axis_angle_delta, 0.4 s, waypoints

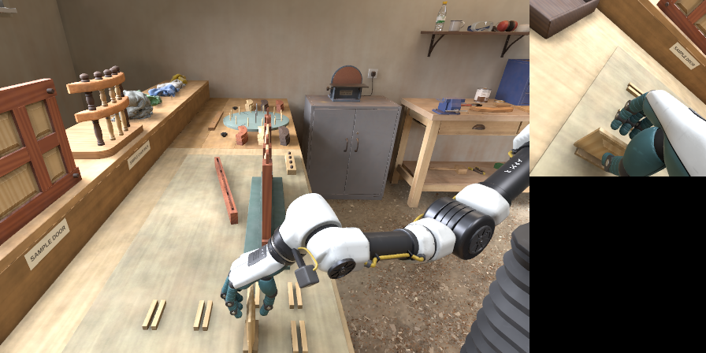R 702 -227 118, 0 1 -100, 93 -37 0, 32, tips 15 23 125, 21 70 125, 4 71 125, -13 71 122, -27 73 109. Base. Camera 825 153 598, -33 -83 -44, -93 36 1

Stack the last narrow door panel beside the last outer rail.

position: 0.1 0.0 -2.7; rotation: -0.73 0.12 -0.67 0.7; gripper: 1.9; thumb: 0.1 0.7 -0.1; index: 0.0 -0.5 0.0; middle: 0.0 -0.4 0.0; ring: 0.0 -0.4 0.0; little: 0.0 -0.3 0.0
base: 0.0 0.0 0.0
